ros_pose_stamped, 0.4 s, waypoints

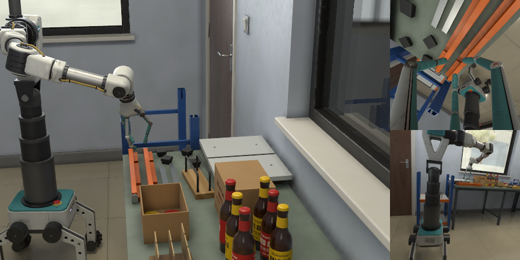R 552 -448 871, 11 24 -96, -97 -20 -16, 44, tips 0 -28 200, 25 14 200, -25 14 199. Base. Camera 780 -2382 1620, 0 94 -34, 100 0 -1
pose: {position: {x: 0.5518, y: -0.4479, z: 0.8706}, orientation: {x: -0.775, y: 0.618, z: 0.031, w: 0.131}}
gripper: {position: 0.0439}
thumb: {thumb_x: 0.0000, thumb_y: -0.0283, thumb_z: 0.1996}
index: {index_x: 0.0247, index_y: 0.0139, index_z: 0.1995}
middle: {middle_x: -0.0245, middle_y: 0.0143, middle_z: 0.1994}
base: {forward: 0.0000, left: 0.0000, turn_left: 0.000}

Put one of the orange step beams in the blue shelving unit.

pose: {position: {x: 0.5315, y: -0.5372, z: 0.8680}, orientation: {x: -0.758, y: 0.652, z: 0.002, w: 0.001}}
gripper: {position: 0.0442}
thumb: {thumb_x: 0.0000, thumb_y: -0.0282, thumb_z: 0.1996}
index: {index_x: 0.0241, index_y: 0.0143, index_z: 0.1996}
middle: {middle_x: -0.0241, middle_y: 0.0143, middle_z: 0.1996}
